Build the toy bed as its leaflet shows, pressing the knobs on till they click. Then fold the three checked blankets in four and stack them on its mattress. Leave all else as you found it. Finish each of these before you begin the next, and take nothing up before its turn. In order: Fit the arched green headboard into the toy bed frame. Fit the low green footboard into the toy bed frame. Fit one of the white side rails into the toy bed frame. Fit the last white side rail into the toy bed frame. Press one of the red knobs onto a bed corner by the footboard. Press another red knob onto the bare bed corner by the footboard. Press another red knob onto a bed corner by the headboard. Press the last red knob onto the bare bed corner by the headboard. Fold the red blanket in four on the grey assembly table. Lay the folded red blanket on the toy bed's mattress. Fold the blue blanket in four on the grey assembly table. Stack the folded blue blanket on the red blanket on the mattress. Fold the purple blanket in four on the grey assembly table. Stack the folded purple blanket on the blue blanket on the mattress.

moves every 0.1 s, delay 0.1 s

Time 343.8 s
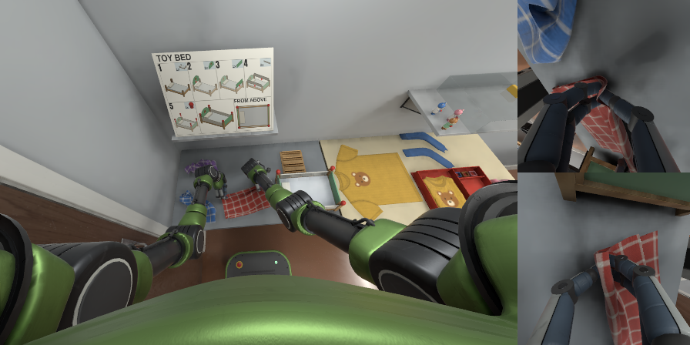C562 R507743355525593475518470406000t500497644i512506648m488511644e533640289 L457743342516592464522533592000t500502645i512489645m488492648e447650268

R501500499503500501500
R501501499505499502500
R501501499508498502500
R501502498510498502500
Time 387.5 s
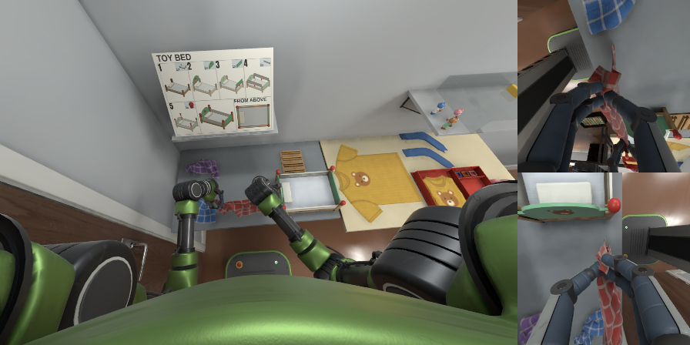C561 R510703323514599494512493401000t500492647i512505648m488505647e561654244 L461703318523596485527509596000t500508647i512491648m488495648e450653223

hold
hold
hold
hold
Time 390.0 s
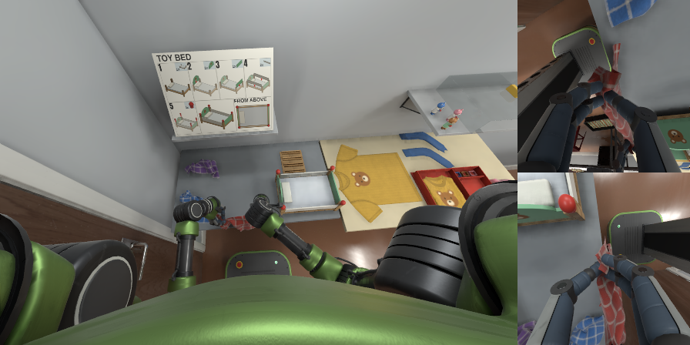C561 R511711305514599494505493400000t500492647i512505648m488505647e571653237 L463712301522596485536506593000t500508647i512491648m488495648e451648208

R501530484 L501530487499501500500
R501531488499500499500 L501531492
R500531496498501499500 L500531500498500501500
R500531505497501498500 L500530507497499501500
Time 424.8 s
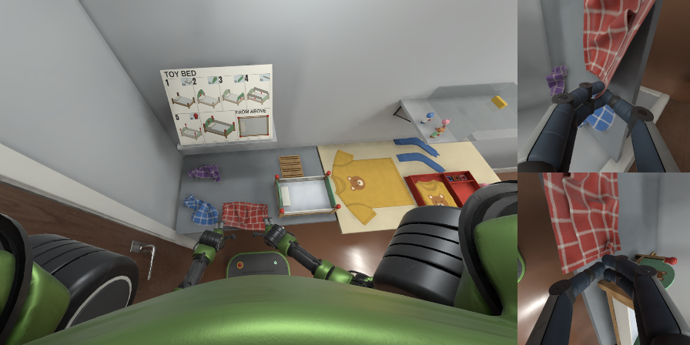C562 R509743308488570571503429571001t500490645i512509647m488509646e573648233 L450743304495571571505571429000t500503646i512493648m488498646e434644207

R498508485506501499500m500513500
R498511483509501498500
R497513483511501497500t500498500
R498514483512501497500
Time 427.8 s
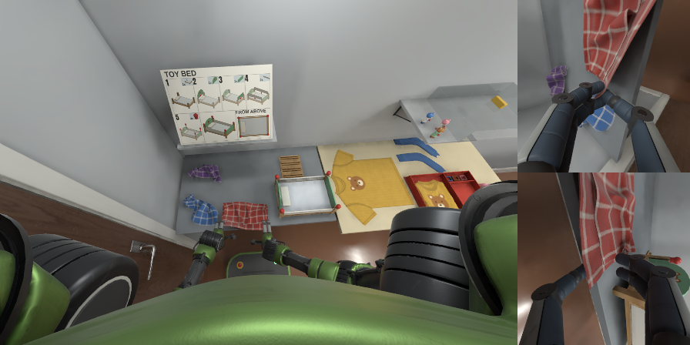C562 R508757306491557582501418558034t500474645i512525646m488525647e568650242 L450743304495571571505571429000t500503646i512493648m488498646e434644207

R500501497m500495500
R500502497t500505500i500495500m500495500
R500502496t500505500i500496500m500495500
R500502496i500495500m500495500
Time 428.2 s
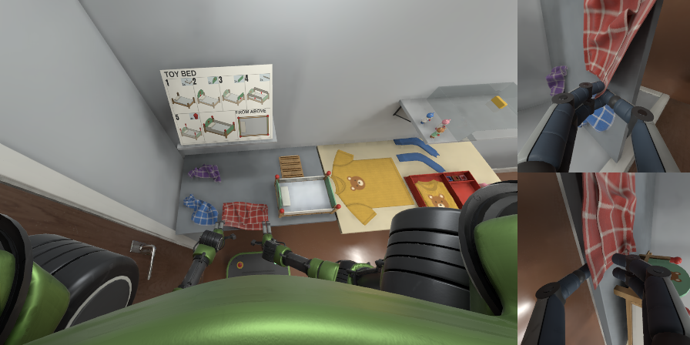C562 R508757305491557582501418558022t500480645i512519646m488519647e568650242 L450743304495571571505571429000t500503646i512493648m488498646e434644207

R500502496t500505500i500495500m500495500
R500502497t500505500i500495500m500495500
R500502497i500495500m500495500
R500502497t500505500i500495500m500495500
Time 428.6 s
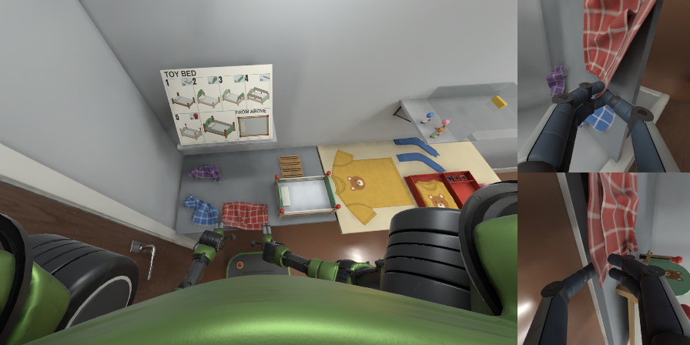C562 R508758304491557582501418557011t500485645i512514646m488513647e568650243 L450743304495571571505571429000t500503646i512493648m488498646e434644207

R500503497t500505500i500495500m500495500
R500503497t500505500i500495500m500495500
Rt500505500i500495500m500495500
Rt500505500i500495500m500494500
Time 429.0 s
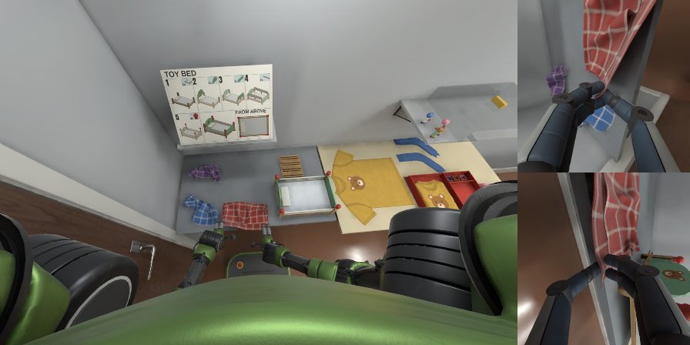C562 R508759303491557582501418557000t500491645i512508647m488508647e567650243 L450743304495571571505571429000t500503646i512493648m488498646e434644207

R500501499t500505500i500495500m500494500
Rt500506500i500494500m500493500
Rt500503499i500496499m500496498
Rt500510496i500493497m500491496
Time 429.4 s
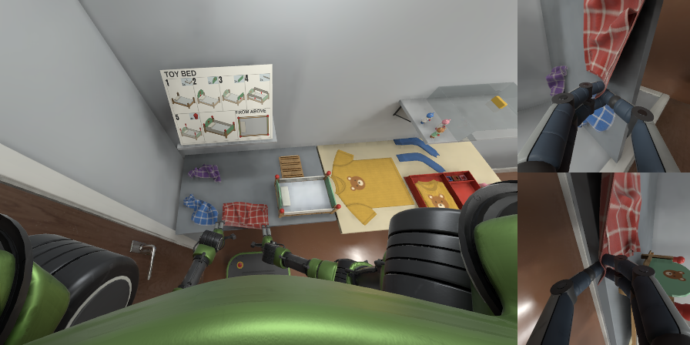C562 R508759303491557582501418557000t500492647i512506648m488506649e567650243 L450743304495571571505571429000t500503646i512493648m488498646e434644207

Rt500516492i500487494m500486493
Rt500520489i500484492m500482492
hold
Rt500519490
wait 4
R501497500
R501494499
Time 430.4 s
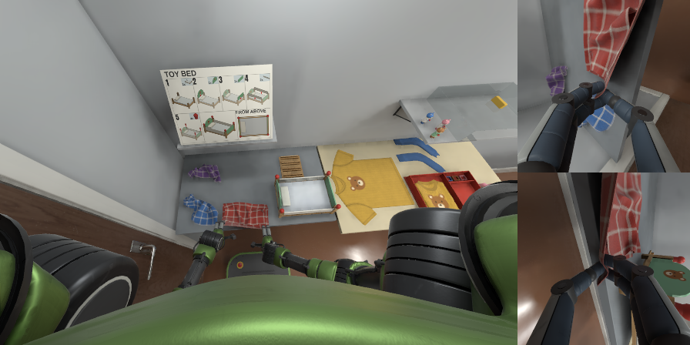C562 R508759303491557582501418558000t500494646i512504647m488505648e567650243 L450743304495571571505571429000t500503646i512493648m488498646e434644207

R500489499
R500486500499500500500
R499483503498500499500
R499481505496500499500
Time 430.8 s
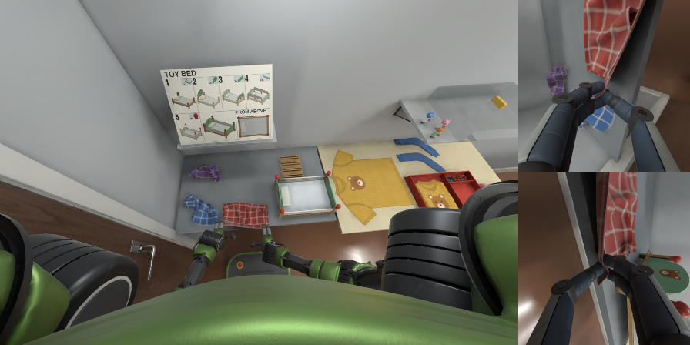C562 R508756303491558581501419558000t500494646i512504647m488505648e569650242 L450743304495571571505571429000t500503646i512493648m488498646e434644207

R499479507495500499500
R498478508494500500500
R498478509494500500500
R498479509494500500500
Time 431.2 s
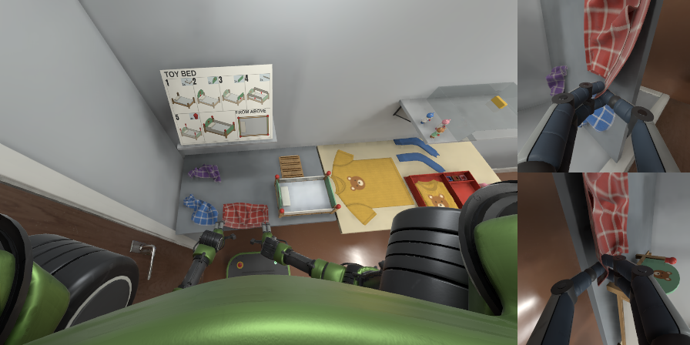C562 R507750305492562578500422562000t500494646i512504647m488505648e572649240 L450743304495571571505571429000t500503646i512493648m488498646e434644207

R498481508495500500500
R499483507495500500500
R499487505
R499490504497500500500
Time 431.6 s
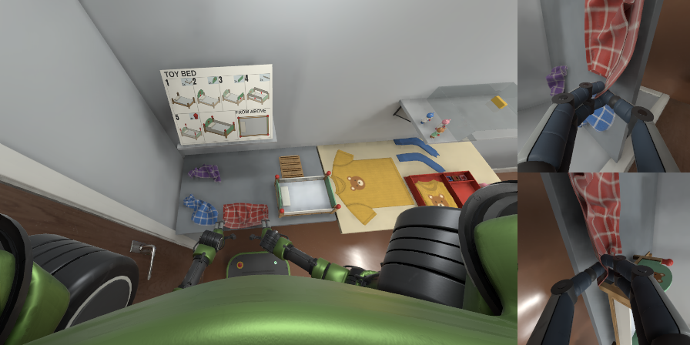C562 R507744307492567574500426567000t500494646i512504647m488505648e572649237 L450743304495571571505571429000t500503646i512493648m488498646e434644207

hold
R500497501
hold
hold
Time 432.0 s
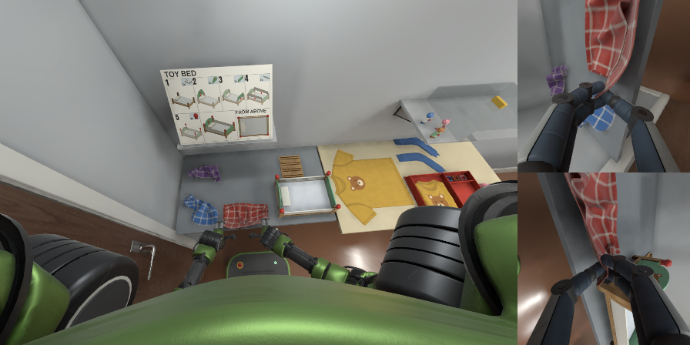C562 R507742308492568573500427568000t500494646i512504647m488505648e572649236 L450743304495571571505571429000t500503646i512493648m488498646e434644207

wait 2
R500494501 L500495501
R501488503 L500489503
R501479505 L500480505501500500500
R502473507 L499472507
R501466509499500500500 L499465509
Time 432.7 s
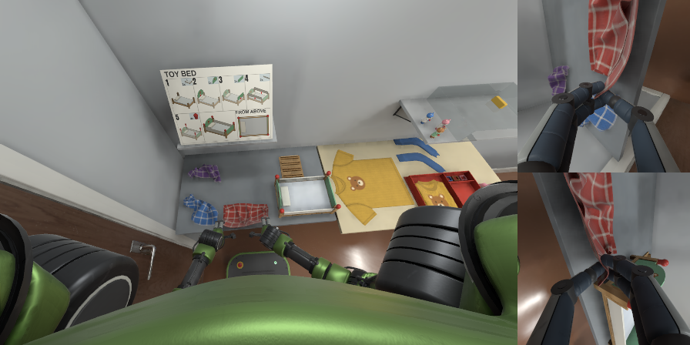C562 R507740309492568573500427568000t500494646i512504647m488505648e573648235 L450740305495571571505571429000t500503646i512493648m488498646e434644206

R501461511 L499460511501500500500
R501458511 L499458511
R501456510 L499457510501500500500
R501456507 L499456508502500500500
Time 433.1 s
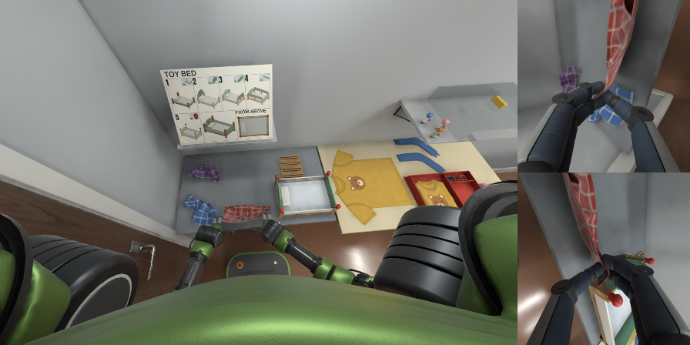C562 R507729312492569572500428569000t500494646i512504647m488505648e574648232 L450729308496570571505571430000t500503646i512493648m488498646e434642203

R501455505 L500455505
R502455502501500499500 L500455502502500501500
R502455501502500499500 L500454500502500501500
R501455500 L500454500
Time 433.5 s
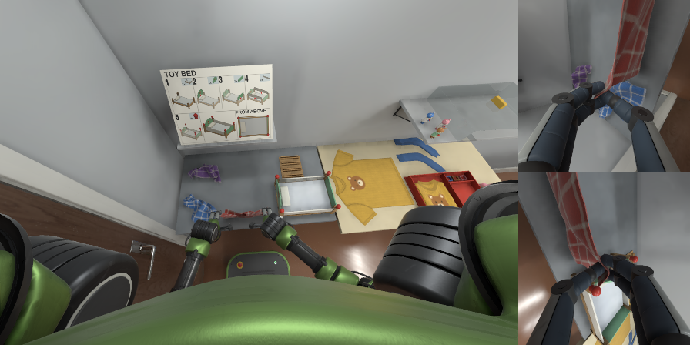C562 R507715314492569572500428569000t500494646i512504647m488505648e575647230 L450715310496569572505572431000t500503646i512493648m488498646e434641200

R501455500502500500500 L500454499502500500500
R501455499502500500500 L500455499502500500500
R501456497502500500500 L500455497502500500500
R501457492502500500500 L500456492502500500500
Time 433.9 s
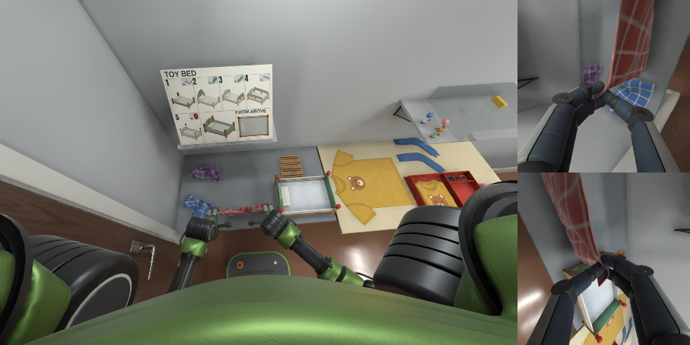C562 R508701314492568573500427568000t500494646i512504647m488505648e577646229 L450701310495568573504573432000t500503646i512493648m488498646e433639197

R502458487 L501458486502500500500
R502459482502500500500 L501460481502500500500
R502462478 L502463477
R502471475 L501471474
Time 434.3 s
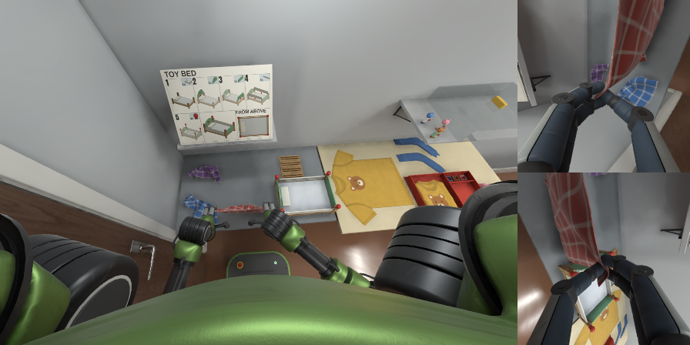C562 R508688311492566574500425567000t500494646i512504647m488505648e580645228 L450688306496567575504575434000t500503646i512493648m488498646e430636193

R502480474 L501480474501500500500
R502488477 L501488476
R502493481 L501493481
R501496488 L501496488
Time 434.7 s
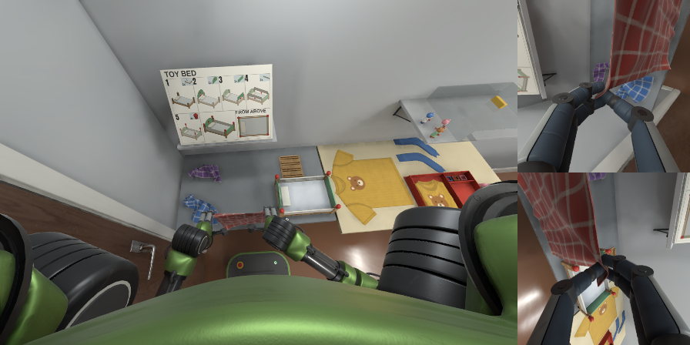C562 R509681303492566575499425566000t500494646i512504647m488505648e586643230 L450681299495566575504575434000t500503646i512493648m488498646e424631187

hold
hold
hold
hold
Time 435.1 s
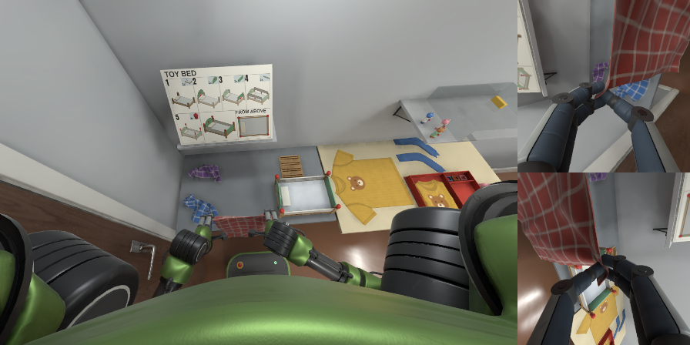C562 R509680300492566575500425566000t500494646i512504647m488505648e589643231 L450680296495566575504575435000t500503646i512493648m488498646e420628186

hold
hold
hold
hold
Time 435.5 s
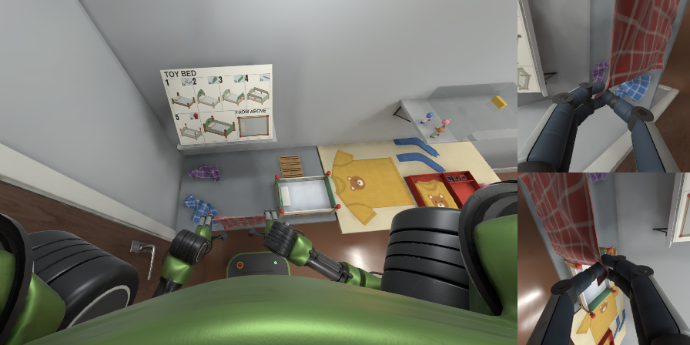C562 R509680300492566575499425566000t500494646i512504647m488505648e589643231 L450680296495566575504575435000t500503646i512493648m488498646e420628185

hold
hold
hold
hold
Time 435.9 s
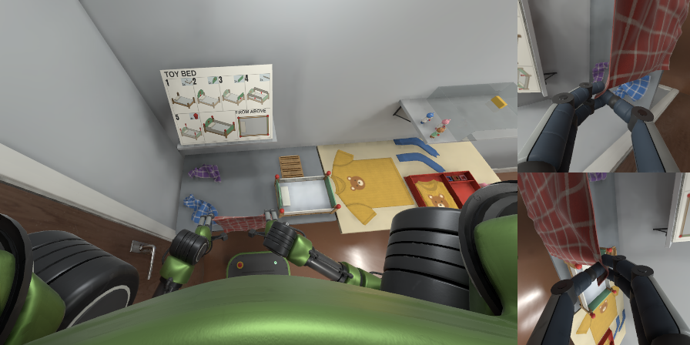C562 R509680300492566575499425566000t500494646i512504647m488505648e589643231 L450680296496566575504575435000t500503646i512493648m488498646e420628185

hold
hold
hold
hold
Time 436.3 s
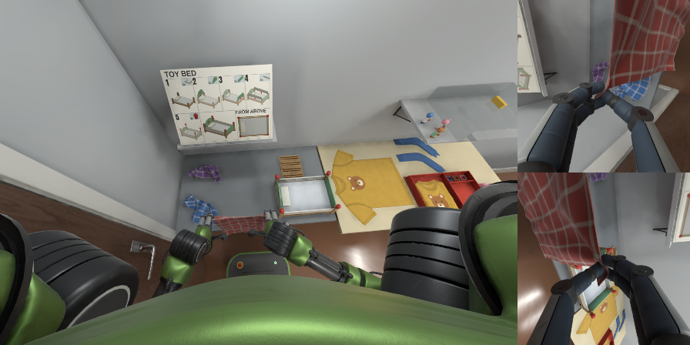C562 R509680300492566575499425566000t500494646i512504647m488505648e589643231 L450680296496566575504575435000t500503646i512493648m488498646e420628185

hold
hold
hold
hold
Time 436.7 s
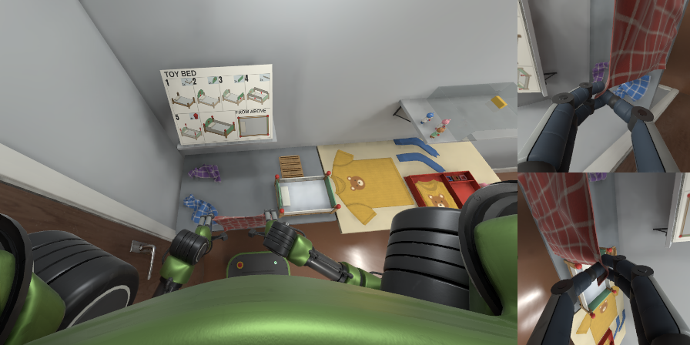C562 R509680300492566575499425566000t500494646i512504647m488505648e589643231 L450680296496566575504575435000t500503646i512493648m488498646e420628185

hold
hold
hold
hold
